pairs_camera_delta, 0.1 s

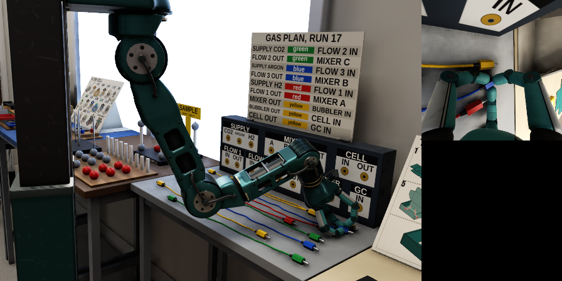R 352 230 1054, 59 81 -2, 10 -10 -99, 13, tips 0 -14 137, 10 6 137, -18 10 137. Base. Camera 456, 3 -97 -22

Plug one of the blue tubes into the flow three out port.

position x=+0 y=+1 z=+0 rotation rx=+0.0 ry=+0.0 rz=+0.0 grip=-13 thumb thumb_x=+0 thumb_y=+3 thumb_z=-4 index index_x=-5 index_y=-3 index_z=-5 middle middle_x=+8 middle_y=-4 middle_z=-5 | base forward=+0 left=+0 turn_left=+0.0
